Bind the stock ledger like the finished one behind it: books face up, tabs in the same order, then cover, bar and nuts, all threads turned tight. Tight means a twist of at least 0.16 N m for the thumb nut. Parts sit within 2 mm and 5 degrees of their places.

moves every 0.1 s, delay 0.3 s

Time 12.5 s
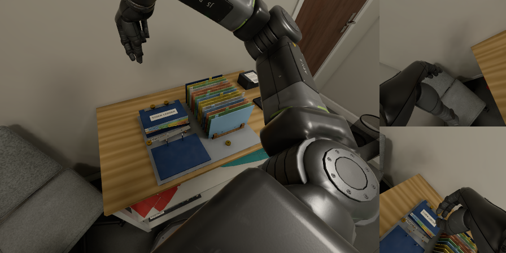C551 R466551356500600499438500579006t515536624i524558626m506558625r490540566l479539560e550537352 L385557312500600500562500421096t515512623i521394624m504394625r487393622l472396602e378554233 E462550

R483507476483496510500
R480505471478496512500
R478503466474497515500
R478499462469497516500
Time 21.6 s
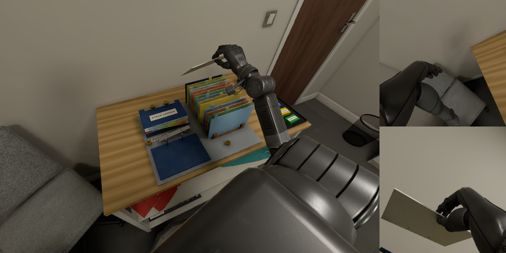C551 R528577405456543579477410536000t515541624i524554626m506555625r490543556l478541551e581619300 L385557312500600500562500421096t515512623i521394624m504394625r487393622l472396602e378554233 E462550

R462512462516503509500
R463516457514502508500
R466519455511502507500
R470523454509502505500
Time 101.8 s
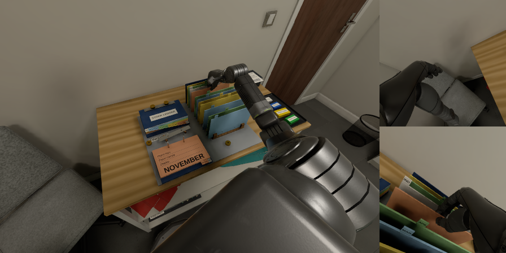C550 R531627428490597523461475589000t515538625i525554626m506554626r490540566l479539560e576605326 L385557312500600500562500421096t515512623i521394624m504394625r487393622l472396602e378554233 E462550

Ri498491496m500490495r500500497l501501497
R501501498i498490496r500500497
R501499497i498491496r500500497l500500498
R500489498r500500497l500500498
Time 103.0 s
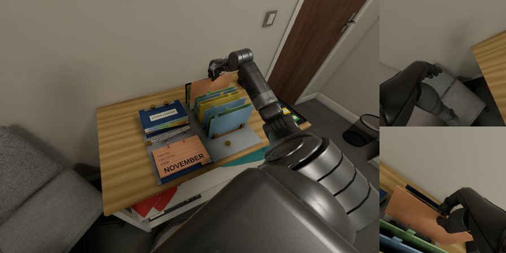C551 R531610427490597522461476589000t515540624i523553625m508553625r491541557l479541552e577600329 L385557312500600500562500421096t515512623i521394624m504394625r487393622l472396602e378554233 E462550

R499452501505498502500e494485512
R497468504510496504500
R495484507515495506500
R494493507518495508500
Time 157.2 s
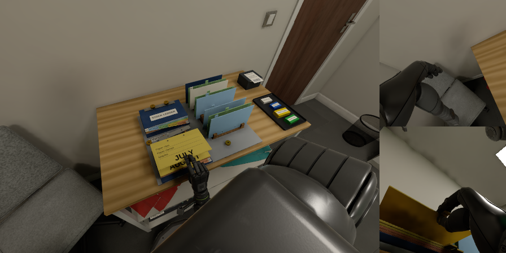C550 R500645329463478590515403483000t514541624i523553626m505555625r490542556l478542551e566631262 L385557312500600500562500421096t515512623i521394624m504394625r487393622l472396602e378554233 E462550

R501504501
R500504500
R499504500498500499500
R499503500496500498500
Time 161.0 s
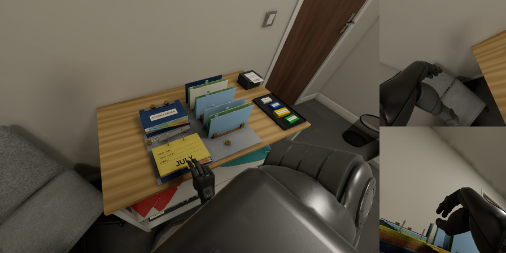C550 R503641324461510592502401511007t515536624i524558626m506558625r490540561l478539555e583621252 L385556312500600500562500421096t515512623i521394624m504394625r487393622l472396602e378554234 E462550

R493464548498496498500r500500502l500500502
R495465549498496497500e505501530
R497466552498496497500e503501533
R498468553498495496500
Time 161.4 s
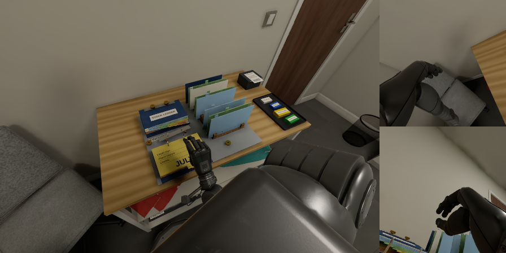C550 R499626344457513589498401514007t515536624i524558626m506558625r490540565l478539559e586622261 L385557312500600500562500421096t515512623i521394624m504394625r487393622l472396602e378554233 E462550

R500470554497495496500
R501471555496496496500
R503474555496496495500
R505476555496496495500
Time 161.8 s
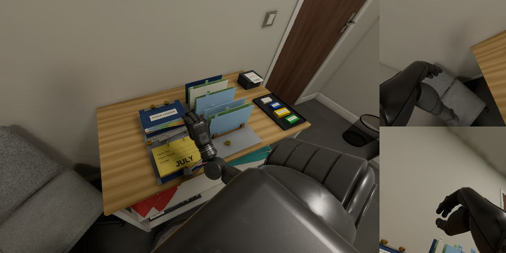C550 R497615362452517586493402516007t515536624i524558626m506558625r490540566l478539560e586622271 L385557312500600500562500421096t515512623i521394624m504394625r487393622l472396602e378554233 E462550

R508478558495495494500
R510481558494496493500
R513484559493496492500
R515487558492497492500
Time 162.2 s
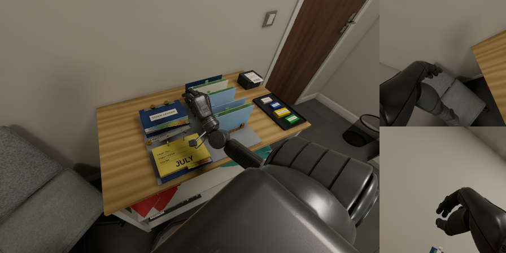C550 R498605383448525582486403521007t515536624i524558626m506558625r490540566l478539560e585622285 L385557312500600500562500421096t515512623i521394624m504394625r487393622l472396602e378554233 E462550

R517490559491497491500
R519494558490498490500
R522499557488500488500
R524503554486501488500
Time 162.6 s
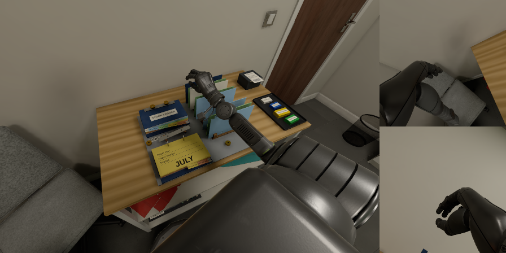C551 R504599408447540575472409530007t515536624i524558626m506558625r490540566l478539560e581617305 L385557312500600500562500421096t515512623i521394624m504394625r487393622l472396602e378554233 E462550

R524507546484503488500
R523510539483504488500
R520512529483506488500
R518512521483507489500
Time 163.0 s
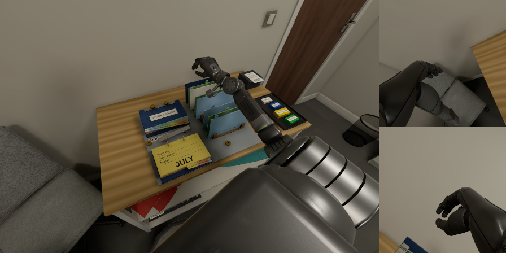C551 R512601429455561565459421545007t515536624i524558626m506558625r490540566l478539560e579609320 L385557312500600500562500421096t515512623i521394624m504394625r487393622l472396602e378554233 E462550

R515513514483508490500
R513513509483508491500
R511513504483508491500
R510513500483509492500
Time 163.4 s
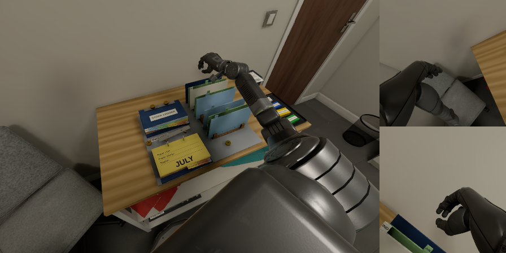C551 R520607438470580552453441565007t515536624i524558626m506558625r490540566l478539560e576602329 L385557312500600500562500421096t515512623i521394624m504394625r487393622l472396602e378554233 E462550

R507512496484509493500
R505511494485508495500
R504507494489506496500
R503505494491505497500
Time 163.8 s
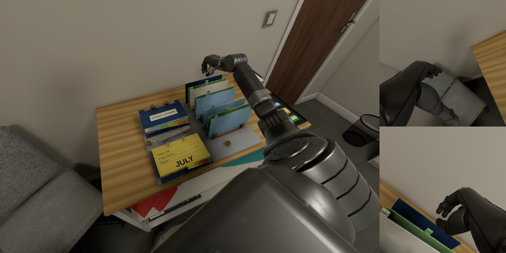C551 R525614438484593534456463582007t515536624i524558626m506558625r490540566l478539560e573598333 L385557312500600500562500421096t515512623i521394624m504394625r487393622l472396602e378554232 E462550

R501501496
R500500497
hold
hold
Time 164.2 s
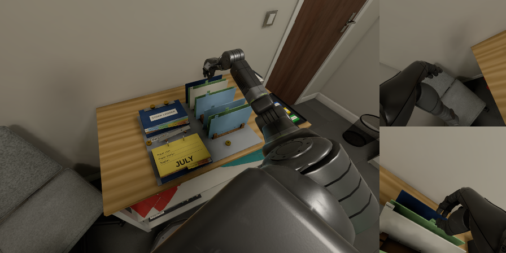C551 R526616436490597523461475589007t515536624i524558626m506558625r490540566l478539560e571596335 L385557312500600500562500421096t515512623i521394624m504394625r487393622l472396602e378554232 E462550

hold
hold
hold
R499497497
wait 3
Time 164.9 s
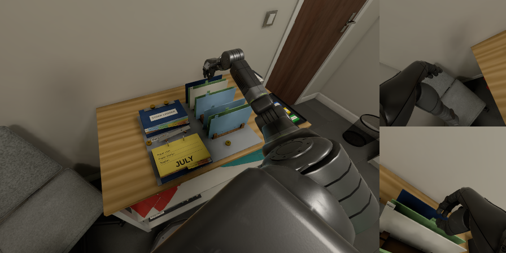C551 R526617436490597522461476589007t515536624i524558626m506558625r490540566l478539560e571596335 L385557312500600500562500421096t515512623i521394624m504394625r487393622l472396602e378554232 E462550

R500508498
R499516498
R499520497
R499516498
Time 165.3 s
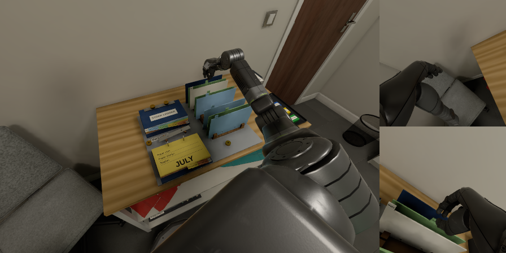C551 R526617436490597523461475589007t515536624i524558626m506558625r490540566l478539560e571596335 L385557312500600500562500421096t515512623i521394624m504394625r487393622l472396602e378554233 E462550

R500513498
R500510499
R500508498
R500508498t500498501m501500500
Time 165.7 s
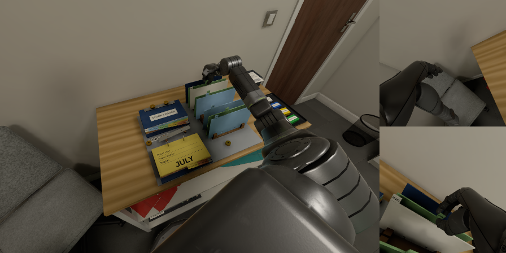C551 R526625435490597522461476589007t515536624i524558626m506558625r490540566l478539560e571599333 L385557312500600500562500421096t515512623i521394624m504394625r487393622l472396602e378554232 E462550

Rt500496501
Rt500494502
Rt500492502
Rt500491502
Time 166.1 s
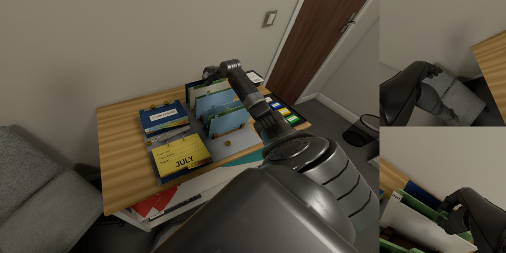C551 R526627436490597523461475589002t515541623i524558626m506558625r490540566l478539560e571600333 L385557312500600500562500421096t515512623i521394624m504394625r487393622l472396602e378554233 E462550

Rt500490502
Rt500500502i500494500m500495501
Rt500501501m500495500
Rt500500501i500493500m500494500
R500502498t500503498i499496498m499497498
Rt501510496i498493497m499494497r500500498l501500498
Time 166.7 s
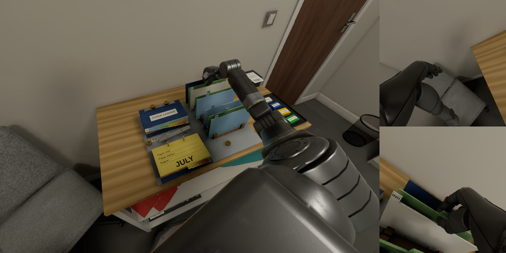C551 R526627436490597522461475589001t515540624i524556626m507556626r490540566l478539560e571600333 L385557312500600500562500421096t515512623i521394624m504394625r487393622l472396602e378554233 E462550

Rt502518492i497491495m499492494r500500497
Ri497490496m499491495r500500497l501500497
R500500499t502517493i497489495m499490495r500500497
R500495500r500500497l501500498
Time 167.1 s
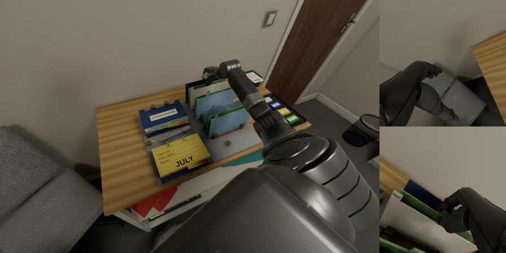C551 R526627436490597523461475589000t515542623i524555626m506555625r490540564l479539558e571600333 L385557312500600500562500421096t515512623i521394624m504394625r487393622l472396602e378554233 E462550

R500485499r500500497l500500498
R500473499
R500464499r500501497l500500498
R499457499
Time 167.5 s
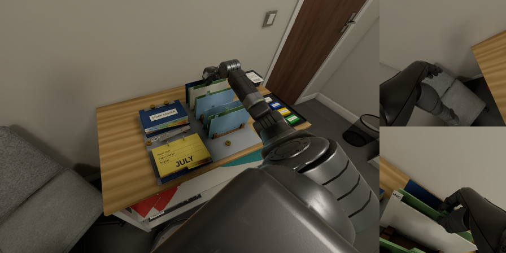C551 R526626436490597522461476589000t515542623i523554625m506555625r490540561l479540555e570599333 L385557312500600500562500421096t515512623i521394624m504394625r487393622l472396602e378554233 E462550

R499449498r500501498l500501498
R499443498
R500439499
R500442499r500501499l500501499
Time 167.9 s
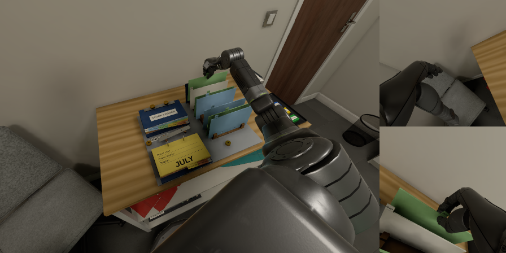C551 R525613436490597522461476589000t515542623i523554625m506555625r490541558l479540553e571596335 L385557312500600500562500421096t515512623i521394624m504394625r487393622l472396602e378554232 E462550

R500446499502499501500
R499459500507497502500
R498475502513495504500i499490496r499501499l500501499
R497487502517493506500
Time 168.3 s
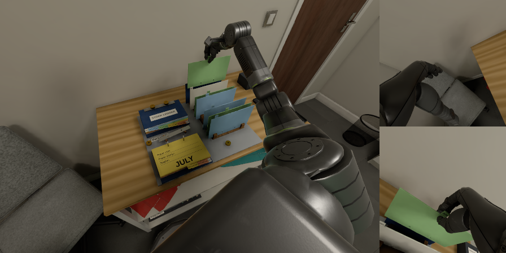C551 R526591436490597523461475589000t515542623i523554625m506555625r490542557l478541552e570587341 L385557312500600500562500421096t515512623i521394624m504394625r487393622l472396602e378554232 E462550

R495493501518493507500
R494494500518493508500
R492495497518494509500e503524485
R491495494518495509500e501526483
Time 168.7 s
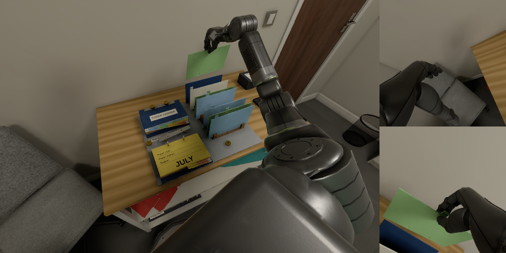C551 R524581438481589541457455578000t515542623i524554625m506555625r490542556l478542551e573588339 L385557312500600500562500421096t515512623i521394624m504394625r487393622l472396602e378554232 E462550

R490496491518495510500
R489496487518496510500
R487498483518497511500
R484499477518498511500
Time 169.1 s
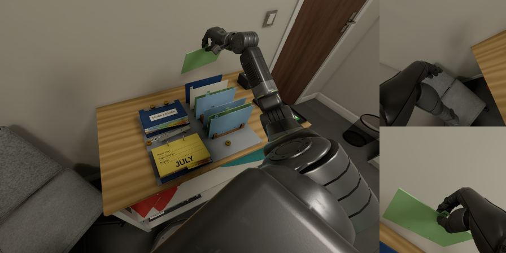C551 R520579437467574559458433561000t515542623i524554625m506555625r490542556l478542551e574597333 L385557312500600500562500421096t515512623i521394624m504394625r487393622l472396602e378554232 E462550

R482501473518499512500
R480503466517500512500
R478505459517501512500
R476508452517502511500
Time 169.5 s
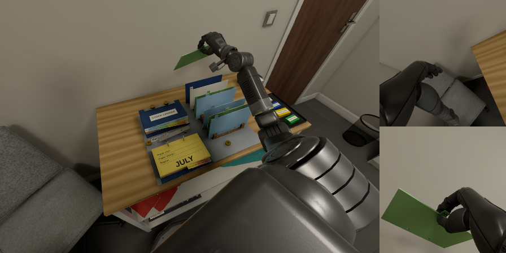C551 R514579430455552573468415541000t515542623i524554625m506555625r490542556l478542551e573609323 L385557312500600500562500421096t515512623i521394624m504394625r487393622l472396602e378554232 E462550

R475511447515502510500
R476513444513502509500
R477515443512503508500
R479517444511503507500
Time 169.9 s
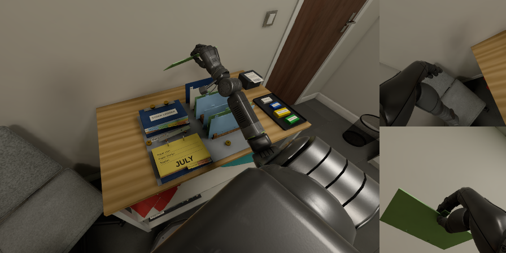C551 R506581416452530582481405524000t515542623i524554625m506555625r490542556l478542551e570619311 L385557312500600500562500421096t515512623i521394624m504394625r487393622l472396602e378554233 E462550

R480520444509502506500e501511457
R483521445508502506500e506506460
R485524445507502505500e507504460
R487526446506502504500e507501462
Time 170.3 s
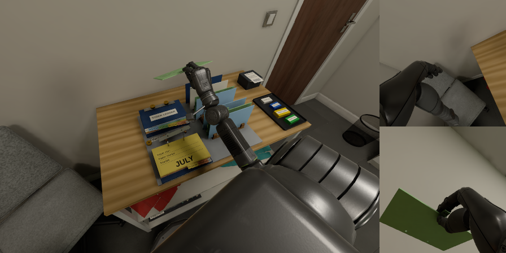C551 R498586395453512588492401509000t515542623i524554625m506555626r490542556l478542551e565629293 L385557312500600500562500421096t515512623i521394624m504394625r487393622l472396602e378554233 E462550

R488528446505501503500e508499464
R490529447504501502500e509497467
R492532448504501502500
R495535450503501502500e513494477
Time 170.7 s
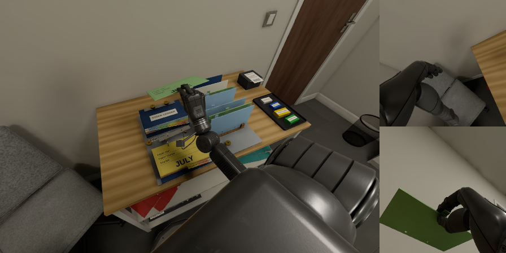C550 R493597371457500590499400500000t515542623i524554625m506555626r490542556l478542551e568631273 L385557312500600500562500421096t515512623i521394624m504394625r487393622l472396602e378554233 E462550

R497537451503501502500e515492484
R500539453
R503541455502500500500
R505542459502500500500e507496488
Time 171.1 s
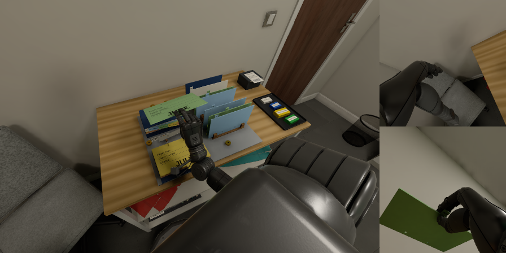C550 R491610351459495591502400495000t515542623i524554625m506555626r490542556l478542551e572629262 L385557312500600500562500421096t515512623i521394624m504394625r487393622l472396602e378554233 E462550

R506541463e508497498
R507537470501499500500e507498501
R507529479t503517493i497489496r500501500e503498499
R505520487e500499498
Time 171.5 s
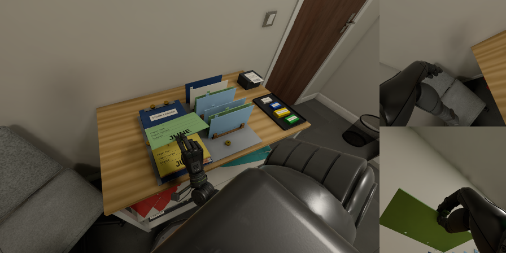C550 R493625334461492592503400493000t515542623i524554625m506555626r490542556l478542551e575627257 L385557312500600500562500421096t515512623i521394624m504394625r487393622l472396602e378554233 E462550

R502509494e500499499
hold
hold
hold
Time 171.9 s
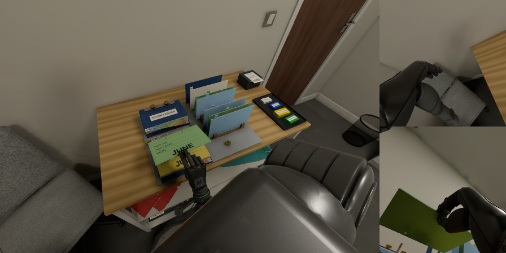C550 R495633328460492591503400492000t515542623i524554626m506555626r490543556l478542551e576626256 L385557312500600500562500421096t515512623i521394624m504394625r487393622l472396602e378554233 E462550

hold
hold
R501500502
R501501502
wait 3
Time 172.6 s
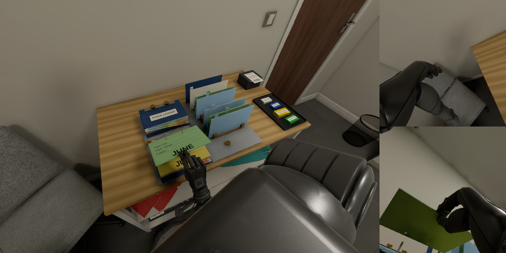C550 R495634328460492591503400493000t515542623i524554626m506555626r490543556l478542551e576626257 L385557312500600500562500421096t515512623i521394624m504394625r487393622l472396602e378554233 E462550

R500504500503501502500
R500510499505501504500
R500514499507501505500e485509512
R501515499507501505500e485509516
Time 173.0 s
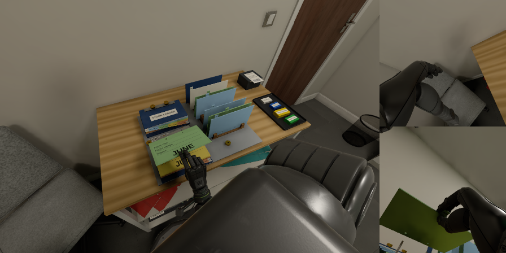C550 R495635329460491591504400491000t515542623i524554626m506555626r490543556l478542551e575627257 L385557312500600500562500421096t515512623i521394624m504394625r487393622l472396602e378554233 E462550

R501515499507501504500e485508518
R501514499507502504500e484507516
R501512500505501503500
R501510500
